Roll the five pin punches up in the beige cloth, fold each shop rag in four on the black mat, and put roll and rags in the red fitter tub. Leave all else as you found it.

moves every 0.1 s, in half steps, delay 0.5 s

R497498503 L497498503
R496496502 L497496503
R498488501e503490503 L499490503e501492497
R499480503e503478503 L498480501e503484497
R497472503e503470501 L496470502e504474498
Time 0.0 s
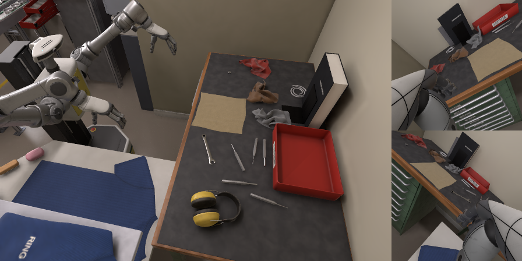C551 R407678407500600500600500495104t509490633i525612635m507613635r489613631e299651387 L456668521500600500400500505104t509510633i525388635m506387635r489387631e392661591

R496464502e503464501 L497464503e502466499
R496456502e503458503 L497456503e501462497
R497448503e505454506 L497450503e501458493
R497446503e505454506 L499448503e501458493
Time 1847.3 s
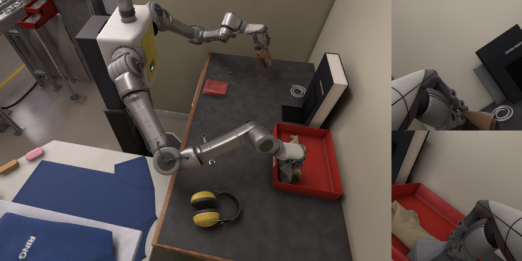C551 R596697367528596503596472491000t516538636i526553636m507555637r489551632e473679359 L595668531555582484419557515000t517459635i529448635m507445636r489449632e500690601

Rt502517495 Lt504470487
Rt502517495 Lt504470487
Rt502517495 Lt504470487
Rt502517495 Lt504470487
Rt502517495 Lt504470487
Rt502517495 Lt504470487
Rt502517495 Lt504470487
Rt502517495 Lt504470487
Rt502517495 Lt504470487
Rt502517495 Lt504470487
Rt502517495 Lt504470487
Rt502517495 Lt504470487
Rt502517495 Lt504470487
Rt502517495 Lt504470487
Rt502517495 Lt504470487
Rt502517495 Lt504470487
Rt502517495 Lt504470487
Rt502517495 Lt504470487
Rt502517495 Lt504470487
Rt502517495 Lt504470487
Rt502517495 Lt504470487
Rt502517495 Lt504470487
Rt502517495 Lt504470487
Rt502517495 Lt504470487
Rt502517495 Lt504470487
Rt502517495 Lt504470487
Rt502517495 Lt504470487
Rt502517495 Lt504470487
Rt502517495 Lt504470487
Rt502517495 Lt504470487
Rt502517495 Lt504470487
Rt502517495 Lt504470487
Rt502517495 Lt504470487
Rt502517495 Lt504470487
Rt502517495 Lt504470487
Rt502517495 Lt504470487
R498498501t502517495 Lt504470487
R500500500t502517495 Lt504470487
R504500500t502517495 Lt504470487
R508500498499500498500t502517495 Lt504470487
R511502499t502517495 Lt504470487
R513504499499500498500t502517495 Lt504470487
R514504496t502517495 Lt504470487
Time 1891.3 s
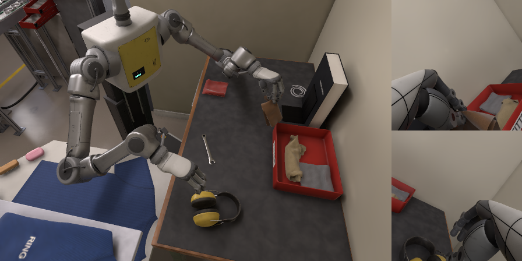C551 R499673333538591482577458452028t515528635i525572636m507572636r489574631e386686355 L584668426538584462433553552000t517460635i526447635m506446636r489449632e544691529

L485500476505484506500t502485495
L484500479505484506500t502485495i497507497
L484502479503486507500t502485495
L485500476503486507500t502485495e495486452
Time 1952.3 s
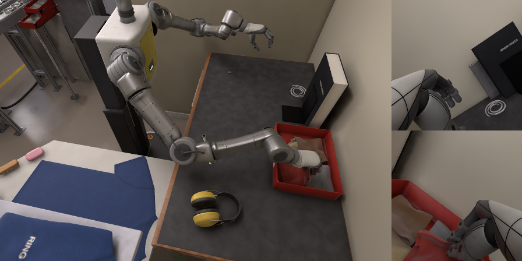C551 R616704363536593502593464491000t516538636i526552635m507555638r489551632e488681373 L593668530548586485415550516044t514480634i525419635m506419635r489418632e503680606

R514502498499500498500t502517495
R513504499498500496500t502517495
R513504499t502517495
R513504500499498498500t502517495
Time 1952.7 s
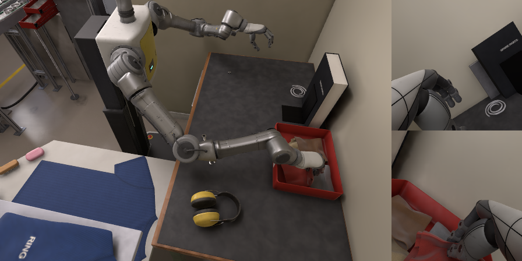C551 R619706363538593502592462492000t516538636i526552635m507555638r489551632e490680375 L593668530548586485415550516044t514480634i525419635m506419635r489418632e503680606

R513504500t502517495
R513504499501500497500t502517495
R512506497501500497500t502517495
R513504499499498498500t502517495
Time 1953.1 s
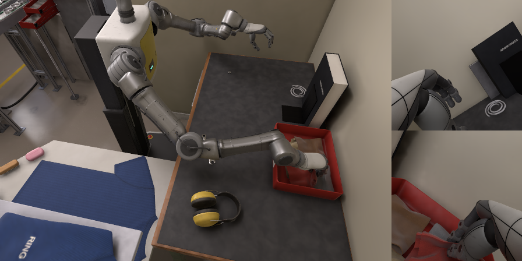C551 R623707363539592502592461492000t516538636i526552635m507555638r489551632e493679377 L593668530548586485415550516044t514480634i525419635m506419635r489418632e503680606

R511506499t502517495
R511506499t502517495
R512506501t502517495
R511506499t502517495
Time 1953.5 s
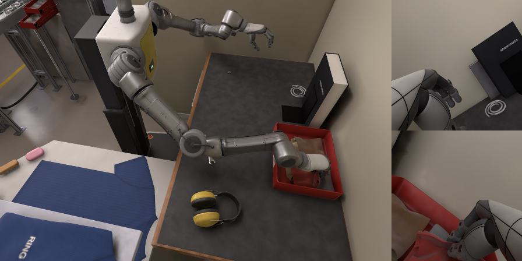C551 R626708362540592503591460493000t516538636i526552635m507555638r489551632e497677379 L593668530548586485415550516044t514480634i525419635m506419635r489418632e503680606

R508502498t502517495
R502502499t502517495
R499498503t502517495
Rt502517495
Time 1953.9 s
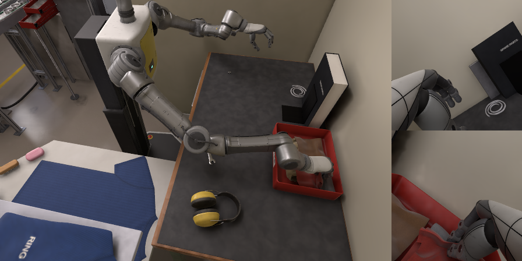C551 R629710362540591503591460494000t516538636i526552635m507555638r489551632e501674382 L593668530548586485415550516044t514480634i525419635m506419635r489418632e503680606

Rt502517495
Rt502517495
R496498502t502517495
Rt502517495
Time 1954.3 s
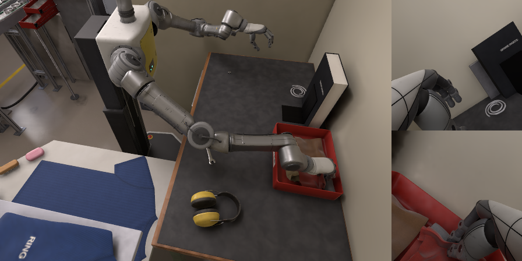C551 R632712361540591503591460494000t516538636i526552635m507555638r489551632e503672384 L593668530548586485415550516044t514480634i525419635m506419635r489418632e503680606

Rt502516495i498494497m499493496r500501500
R499496503501500497500t501509497i499501500m499499498r499506500
Rt500502498i500510501m499507498r500510500
R499496503500500496500t500497499i500512501m499509498r500513500
R499496503t501504499i499502499m500501498r500503500
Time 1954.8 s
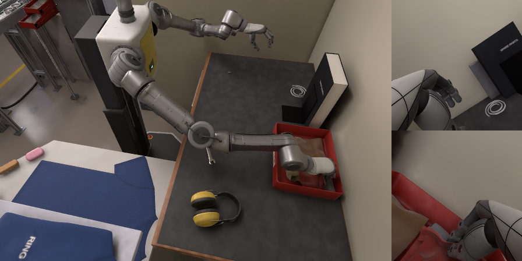C551 R632712361540591502591460494000t516538636i526552635m507555638r489551632e504671384 L593668530548586485415550516044t514480634i525419635m506419635r489418632e503680606

R499496503t500499500i499501499m500501500r500502500
R497494503499500498500t500499500i499501499m500501500r500502500
R497494503498500496500t499493500i500507500m500507500r500507500
R499494503500500496500t500498500i500503500m500503500r500502500
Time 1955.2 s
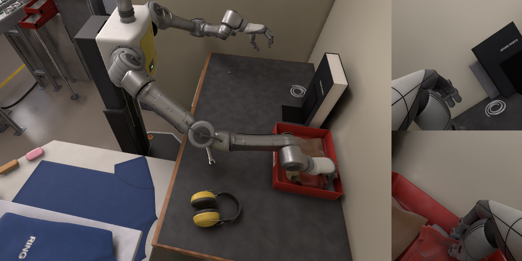C551 R633712361542591503590458493005t517539634i526561636m507561636r489561632e504671384 L593668530548586485415550516044t514480634i525419635m506419635r489418632e503680606

Rt499496500i500504500m500504500r500504500
R499494503499500498500
R499490503499500498500t499494500i500505500m500505500r500506500
R498486501t500498500i500502500m500502500r500502500
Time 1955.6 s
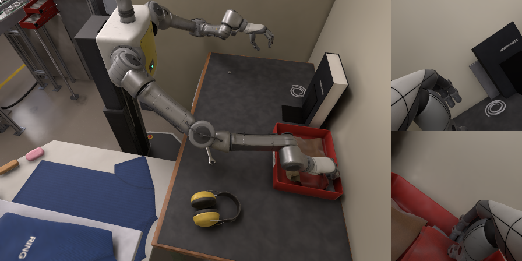C551 R633711361544590502590456494010t516537634i525564635m507564635r489565632e504672384 L593668530548586485415550516044t514480634i525419635m506419635r489418632e503680606

R500486500501500497500t499496500i500504500m500504500r500504500
R501486502i500502500m500502500r500501500
R501486502499500498500t500497500i500503500m500503500r500503500
R498482501m500504501
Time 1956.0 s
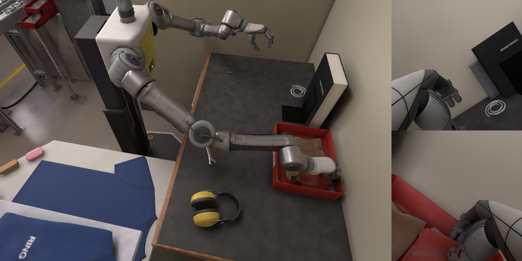C551 R634710362545589502589455494018t516533634i525568635m507568635r489569632e504671385 L593668530548586485415550516044t514480634i525419635m506419635r489418632e503680606

R496480502
R496478502m500501500
R497476503
R495476504
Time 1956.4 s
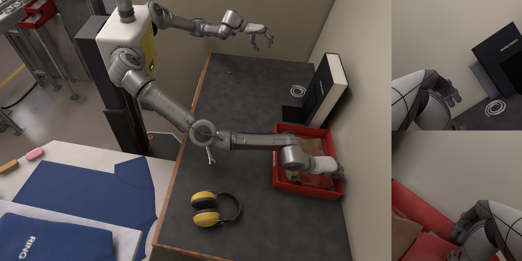C551 R635708361547588503588454494025t515530634i525572635m507571635r489572632e505670385 L593668530548586485415550516044t514480634i525419635m506419635r489418632e503680606

R493478503
R492478502
R492476502
R490476502
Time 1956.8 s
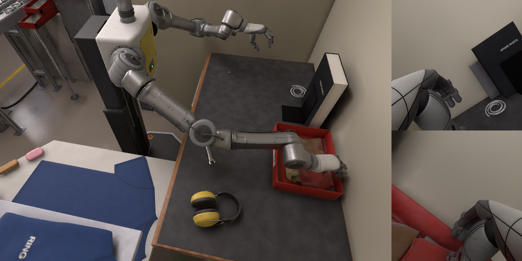C551 R636704361547588502588454494028t515529634i525573635m507573635r489574632e505669384 L593668530548586485415550516044t514480634i525419635m506419635r489418632e503680606

R491476504501500502500
R493478503
R493478503
R493482503
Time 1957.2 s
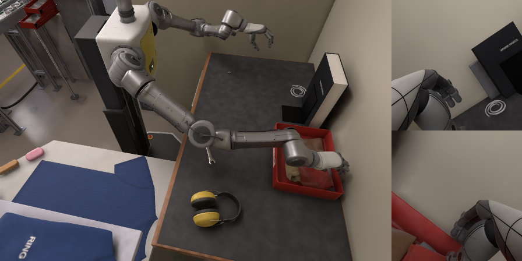C551 R635700361547588502588454494028t515529634i525573635m507573635r489574632e504669382 L593668530548586485415550516044t514480634i525419635m506419635r489418632e503680606

hold
hold
hold
R488492503
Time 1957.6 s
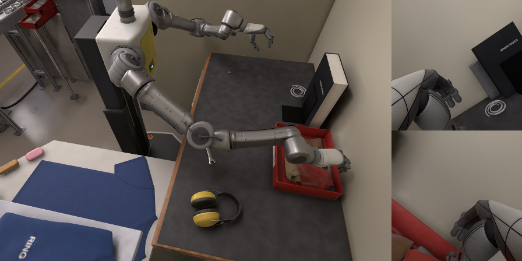C551 R634695362546589503589454494028t515529634i525573635m507573635r489574632e503669381 L593668530548586485415550516044t514480634i525419635m506419635r489418632e503680606

R481486506
R471482509
R464478512t500498500i500502500m500502500r500502500
R454476514500498500500t500497500i500503500
R447470518t500498500i500502500
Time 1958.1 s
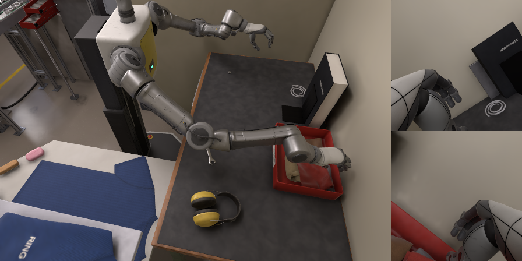C551 R634694362546589503589454494028t515529634i525573635m507573635r489574632e502669380 L593668530548586485415550516044t514480634i525419635m506419635r489418632e503680606

R446470520501498502500t499496500i500504500m500504500r500504500
R445472523t500498500i500501500m500502500r500502500
R445474525501496502500t499495500i500504500m500504500r500505500
R446476527t500499500i500501500m500501500r500501500
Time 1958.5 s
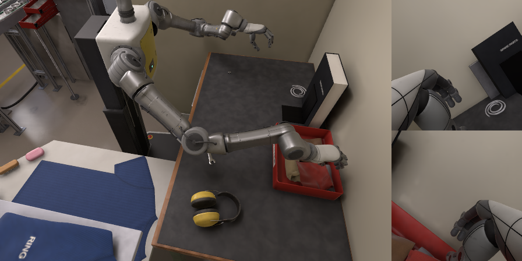C551 R627690364546589502589454494029t515528634i525574635m507574635r489575632e495674375 L593668530548586485415550516044t514480634i525419635m506419635r489418632e503680606

R444476528t499496500i500504500m500504500r500504499
R445478529501496502500t500499500i500501500m500501500r500501499e468504477
R445480529t499496500i500504500m500504500r500504500
R446482531t500499500i500501500m500501500r500501500
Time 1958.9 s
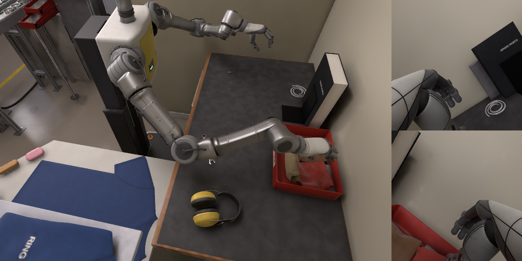C551 R616684368546589503589455494036t514525634i525577635m507577635r489578632e485679369 L593668530548586485415550516044t514480634i525419635m506419635r489418632e503680606

R447482533500496504500t499496500i500504500m500504500r500504500
R446482531t500499500i500501500m500501500r500501500
R446482531t499496500i500504500m500504500r500504500
R446482531501498502500t500499500i500501500m500501500r500501500
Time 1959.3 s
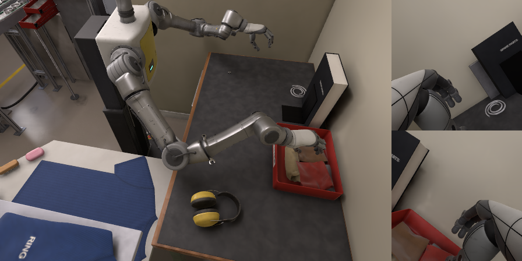C551 R604680373545589504589455496042t514522634i525580635m507580635r489581631e477681364 L593668530548586485415550516044t514480634i525419635m506419635r489418632e503680606

R446480531501496502500t499496500i500504500m500504500r500504500
R446482531502496504500t499493500i500506500m500506500r500506500
R452484529t499491500i500509500m500509500r500508500
R462488524r500506500
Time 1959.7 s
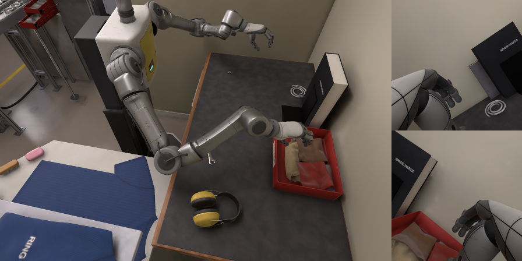C551 R591676381544590504590456498049t513519634i525583635m507584635r489584631e470683361 L593668530548586485415550516044t514480634i525419635m506419635r489418632e503680606

R473490519501498502500
R480492514
R487494506
hold
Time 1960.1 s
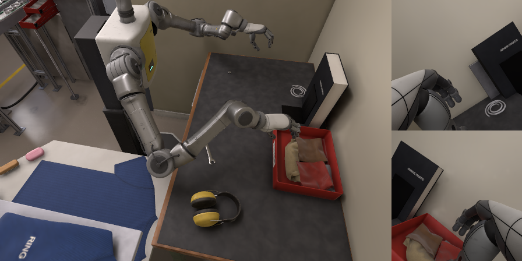C551 R581673387543590505590457499059t512513634i525588635m507589635r488589631e465684359 L593668530548586485415550516044t514480634i525419635m506419635r489418632e503680606

R496498502
hold
hold
hold
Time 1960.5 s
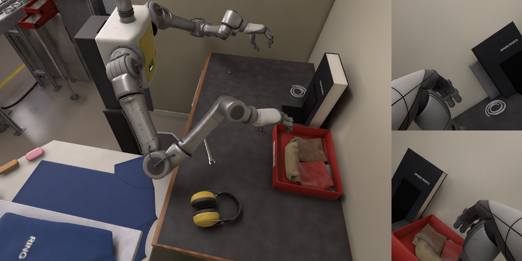C551 R576671390542590506591458499069t512508634i525593635m507594635r488594631e463684358 L593668530548586485415550516044t514480634i525419635m506419635r489418632e503680606

hold
hold
hold
hold
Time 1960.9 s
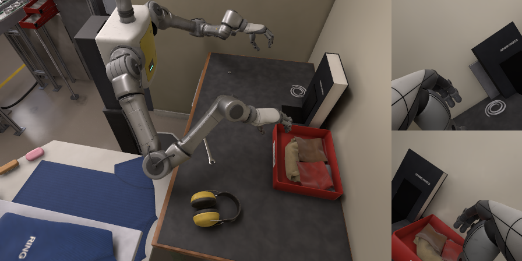C551 R576671390542590506591458499069t512508634i525594635m507594635r488594631e463684358 L593668530548586485415550516044t514480634i525419635m506419635r489418632e503680606

hold
hold
hold
hold
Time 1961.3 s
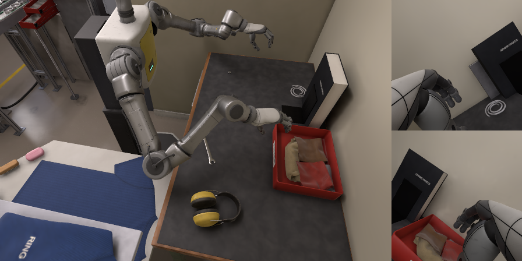C551 R576671390542590506591458499069t512508634i525594635m507594635r488594631e463684358 L593668530548586485415550516044t514480634i525419635m506419635r489418632e503680606

done
